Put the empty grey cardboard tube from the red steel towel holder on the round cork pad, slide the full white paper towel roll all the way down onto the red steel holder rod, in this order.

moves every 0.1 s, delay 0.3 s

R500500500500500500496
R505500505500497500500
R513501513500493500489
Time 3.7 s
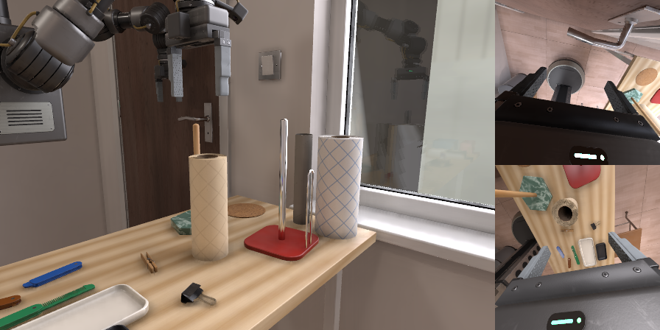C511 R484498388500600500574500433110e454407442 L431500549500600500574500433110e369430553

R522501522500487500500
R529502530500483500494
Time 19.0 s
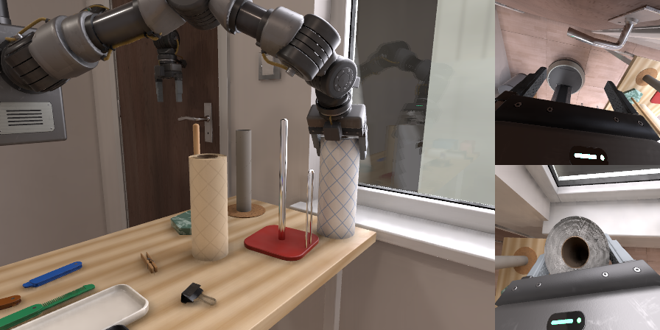C511 R559530432529579554588500453086e482451409 L431500549500600500574500433110e369431553

R493445498500501500500
R490444496500503500500
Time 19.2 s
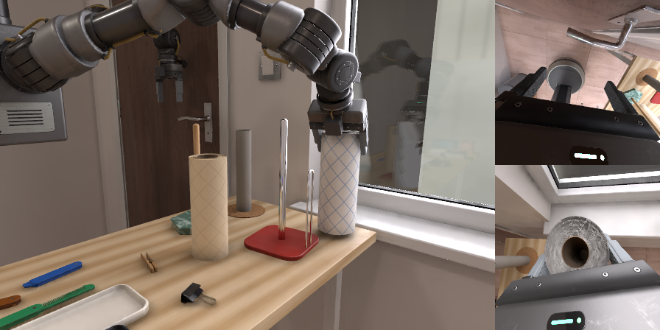C511 R559524432529579554588500453085e480447409 L432500549500600500574500433110e369431553

R488445495500504500500
R486446493500504500495
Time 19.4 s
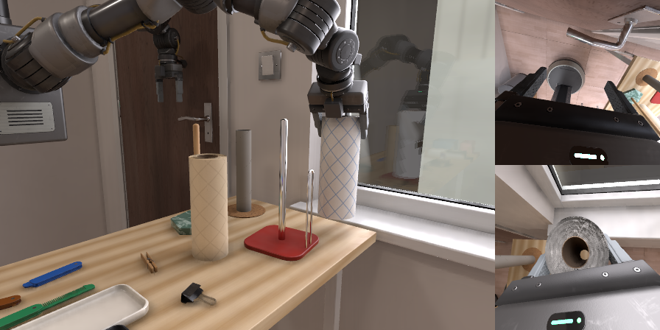C511 R558513431529579554588500452084e478440408 L431500549500600500574500433110e369431553

R486446493499504500500
R486445493499504500500
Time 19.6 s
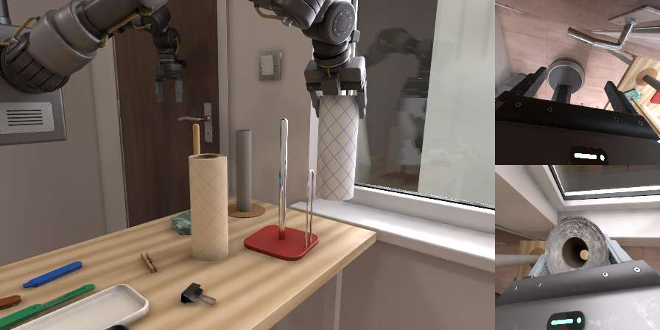C511 R556502430531579553586500450083e473432408 L431500549500600500574500433110e369431553

R486445493500503500500
R485445493500503500505
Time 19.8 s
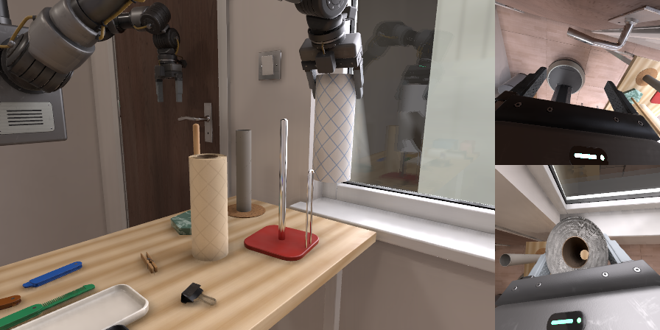C511 R553492428533579552585500447083e469425408 L432500549500600500574500433110e369431553

R485446492500504500500
R483448492500505500500
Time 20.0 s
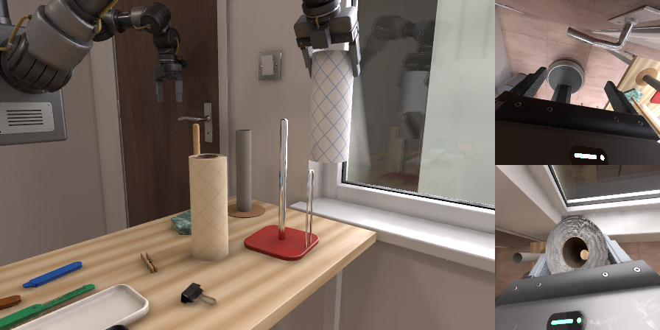C511 R550481427534579551584500445083e464419407 L431500549500600500574500433110e369431553

R479454490500506500505
R475464487500507500500
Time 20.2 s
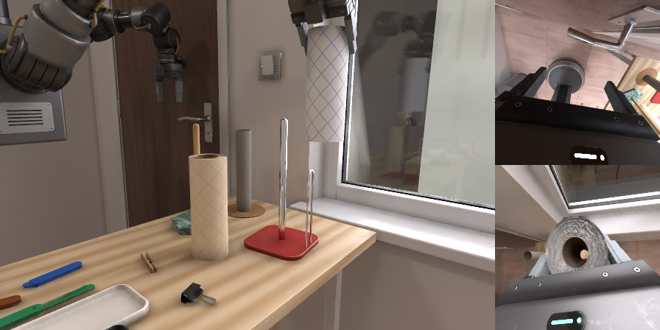C511 R547470425535579550582500443082e459414406 L431500549500600500574500433110e369431553

R470479485500508500500e469473511
R466496483500510500500
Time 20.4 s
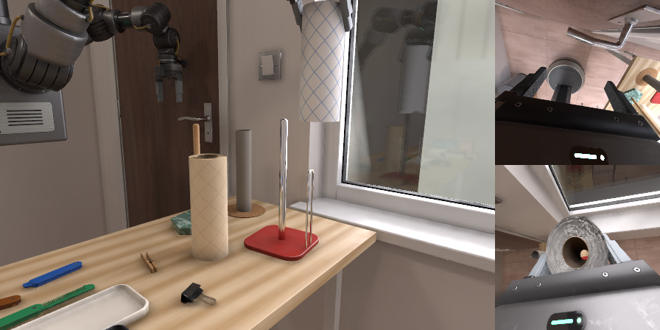C511 R543461423537579548580500439082e453409405 L432500549500600500574500433110e369431553

R467506483500510500500
R473508486500508500500
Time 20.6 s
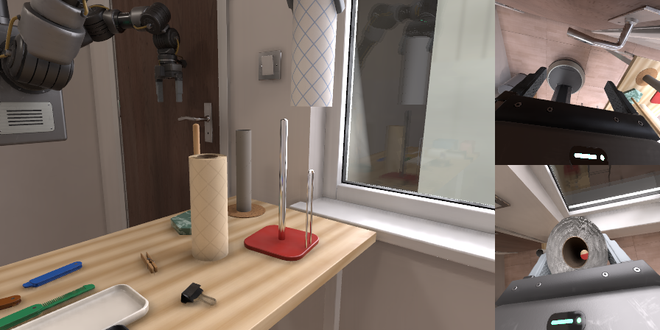C511 R538456420540579547576500435082e447404406 L431500549500600500574500433110e369431553

R482506490
R492503494500502500500
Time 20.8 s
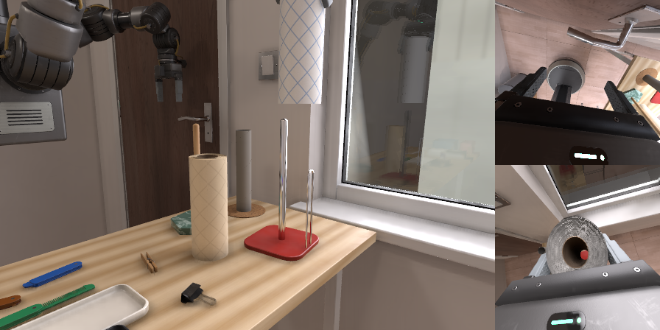C511 R531457417544579544571500430081e440398411 L431500549500600500574500433110e369431553

R498501498
hold
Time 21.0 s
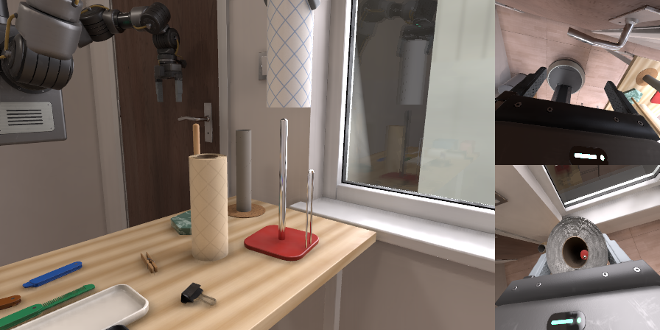C511 R527458415545579542568500427081e437396413 L431500549500600500574500433110e369431553

hold
hold
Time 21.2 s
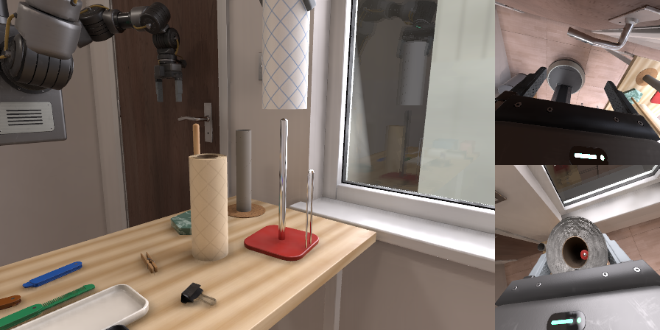C511 R526459414546579542568500427081e437396413 L431500549500600500574500433110e369431553

hold
hold
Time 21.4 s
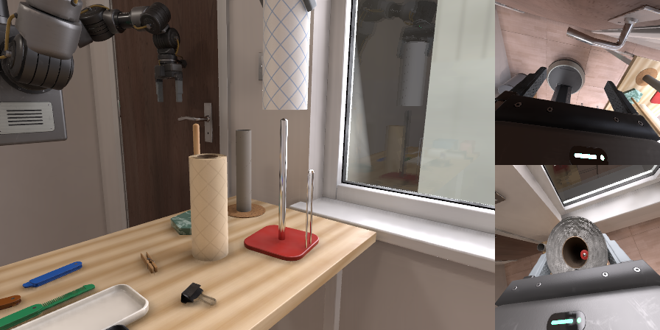C511 R526459414545579542568500427081e437396413 L432500549500600500574500433110e369431553

hold
hold
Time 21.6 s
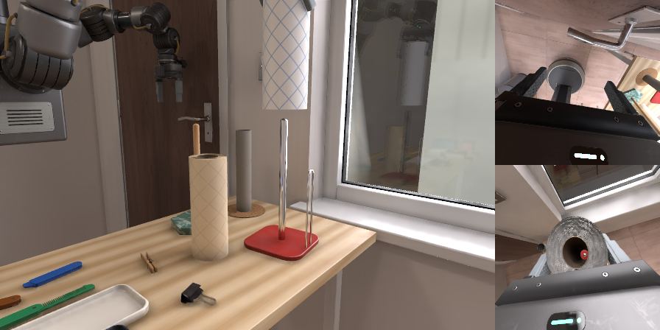C511 R526458414545579542568500427081e437396413 L431500549500600500574500433110e369431553

hold
R499509500
R498520500e511505510
R499532500e518508515
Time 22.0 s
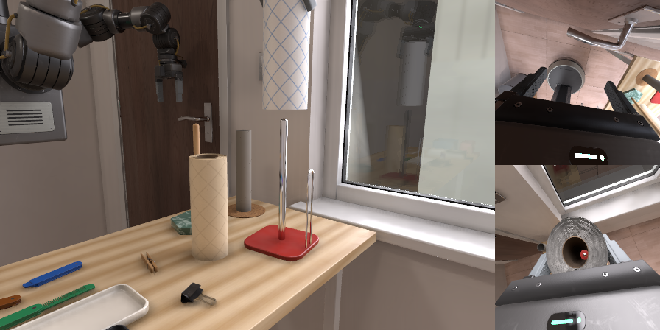C511 R526458414545579542568500427081e437396413 L431500549500600500574500433110e369431553

R500539500499500501500
R500546500
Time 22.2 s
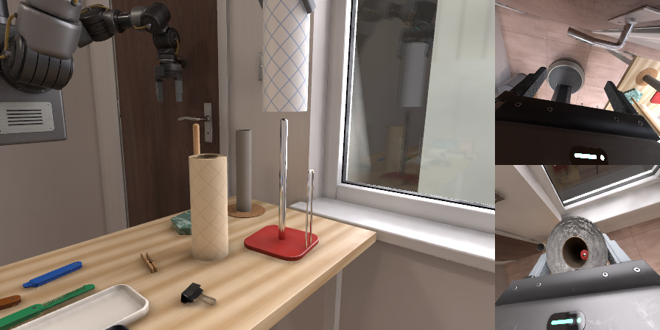C511 R526462414546578542568500427081e439397415 L431500549500600500574500433110e369431553

R499551500
R498554499
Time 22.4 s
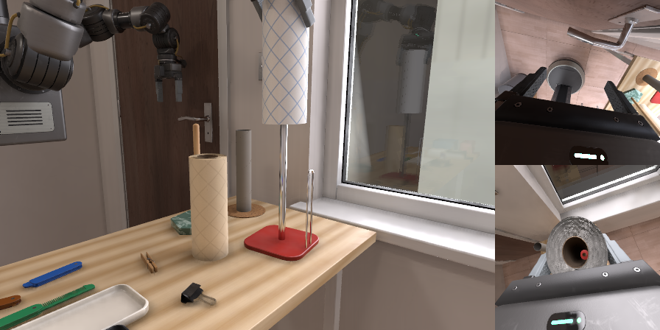C511 R526470414545579542568500427081e443399418 L431500549500600500574500433110e369430553

R498555499
R499555499
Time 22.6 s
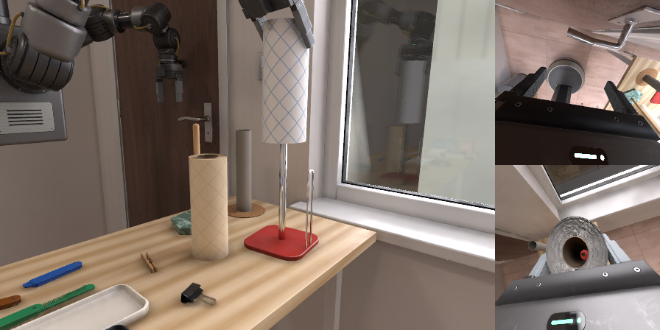C511 R526480414545579542568500427081e447401419 L431500549500600500574500433110e369431553

R499555500
R499555500
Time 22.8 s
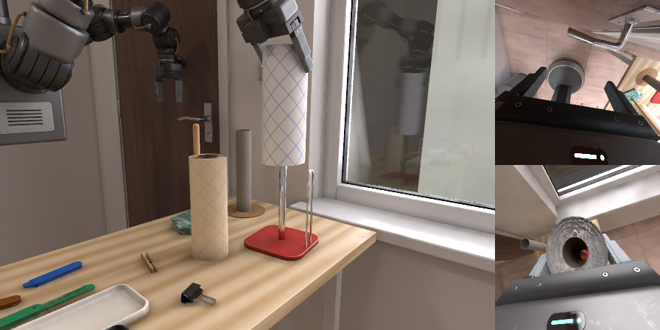C511 R526491414545579542568500427081e452405419 L431500549500600500574500433110e369431553

R499552500
R498547499
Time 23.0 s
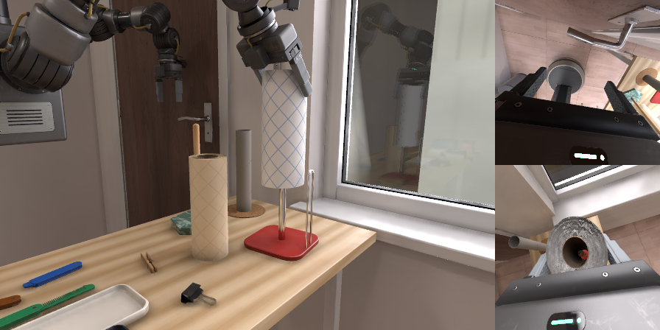C511 R526502414545579542568500427082e458410419 L431500549500600500574500433110e369431553

R498540499
R499531500
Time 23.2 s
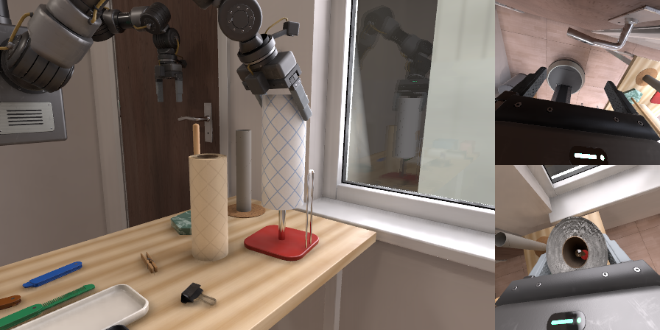C511 R526513414545579542568500427082e464416417 L431500549500600500574500433110e369431553

R499521500
R499511500
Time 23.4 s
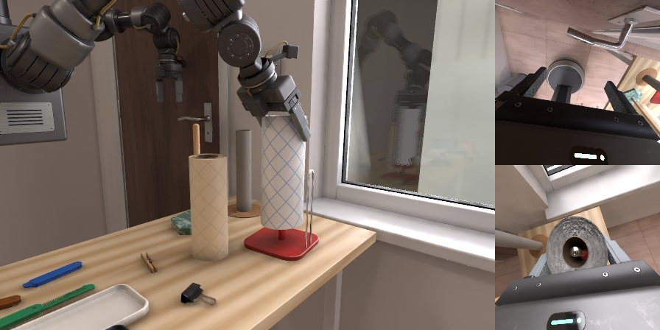C511 R526522414545579542568500427082e468421416 L432500549500600500574500433110e369431553

hold
hold
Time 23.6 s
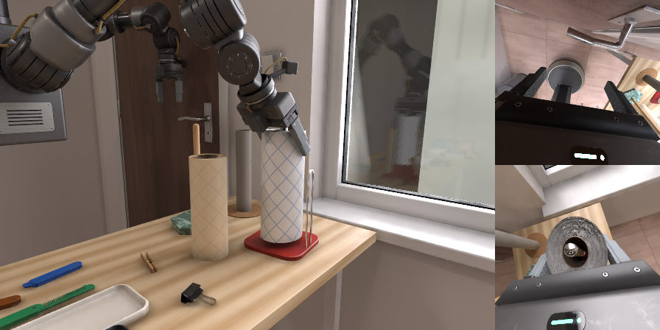C511 R526527414545579542568500427082e470424415 L432500549500600500574500433110e369431553

hold
hold
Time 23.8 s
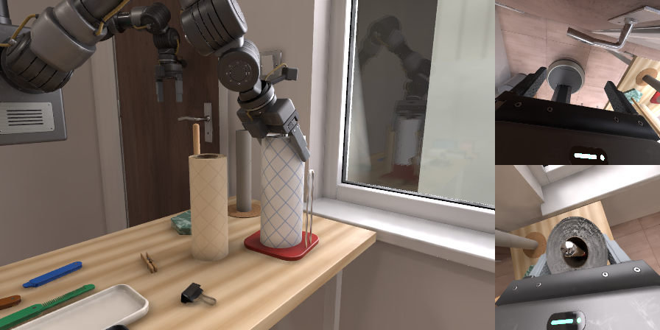C511 R526528414545579542568500427082e470425415 L431500549500600500574500433110e369430553

hold
R500500501500500500524
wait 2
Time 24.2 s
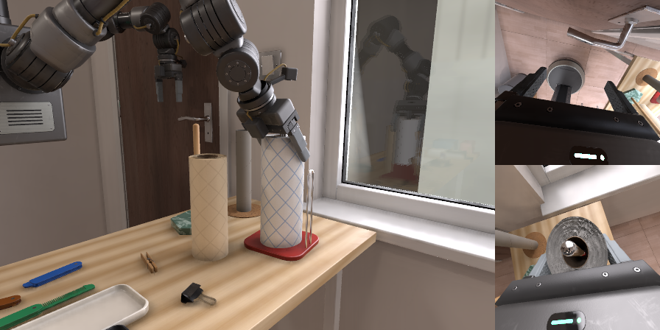C511 R526528414545579542568500427081e470425415 L431500549500600500574500433110e369431553

hold
R499497499500500500505
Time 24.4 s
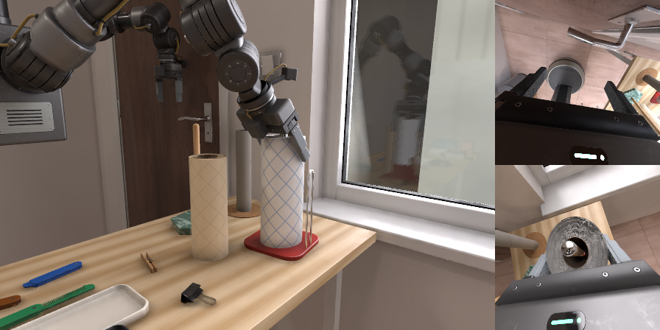C511 R526528414545579542568500427097e470425415 L431500549500600500574500433110e369431553

R497486498
R495471496
